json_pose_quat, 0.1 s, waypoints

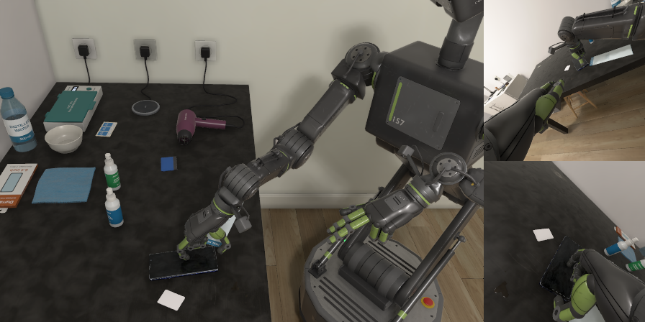R 657 -156 19, -6 7 -100, 87 -49 -9, 42, tips 15 11 113, 14 93 117, 6 44 74, -9 40 66, -22 39 59. L 398 100 125, 12 -8 -99, -92 37 -14, 30, tips 55 -104 74, 27 -143 97, 5 -154 102, -10 -38 59, -24 -37 55. Camera 1026 374 811, -53 -59 -61, -76 65 3
{"right": {"position": [0.657, -0.156, 0.019], "rotation": [0.046, -0.863, -0.503, 0.010], "gripper": 0.042, "thumb": [0.015, 0.011, 0.113], "index": [0.014, 0.093, 0.117], "middle": [0.006, 0.044, 0.074], "ring": [-0.009, 0.040, 0.066], "little": [-0.022, 0.039, 0.059]}, "left": {"position": [0.398, 0.100, 0.125], "rotation": [0.025, -0.558, 0.826, -0.068], "gripper": 0.030, "thumb": [0.055, -0.104, 0.074], "index": [0.027, -0.143, 0.097], "middle": [0.005, -0.154, 0.102], "ring": [-0.010, -0.038, 0.059], "little": [-0.024, -0.037, 0.055]}}

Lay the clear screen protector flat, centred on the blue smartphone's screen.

{"right": {"position": [0.651, -0.170, 0.066], "rotation": [-0.023, -0.850, -0.525, -0.031], "gripper": 0.037, "index": [0.015, 0.083, 0.114], "ring": [-0.010, 0.041, 0.064]}, "left": {"position": [0.397, 0.101, 0.126], "thumb": [0.055, -0.104, 0.075], "middle": [0.004, -0.154, 0.102], "little": [-0.024, -0.036, 0.055]}}
